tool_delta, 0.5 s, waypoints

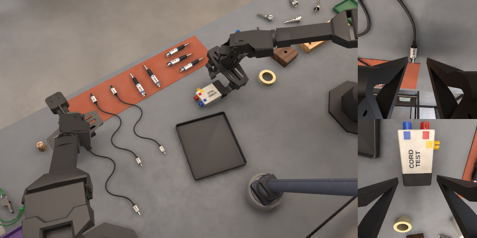R 177 883 585, -4 100 2, -59 -4 80, 66. L -255 897 385, -15 97 20, -79 0 -61, 32. Camera 936, 4 89 45, 100 -5 0

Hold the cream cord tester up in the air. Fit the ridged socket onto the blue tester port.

R487496520500500505500 L506494513501500506500
